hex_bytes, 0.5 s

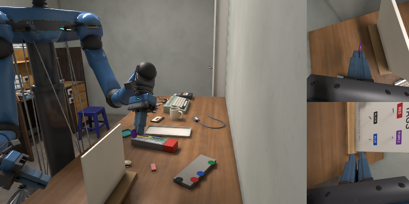R -347 383 531, 80 58 15, 58 -81 0, 9. L -62 279 641, -14 81 -57, -77 27 58, 0. Camera 521, -1 27 96, 100 5 0

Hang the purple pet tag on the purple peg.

800800800800800800E67D0FA7080784861A478FFF
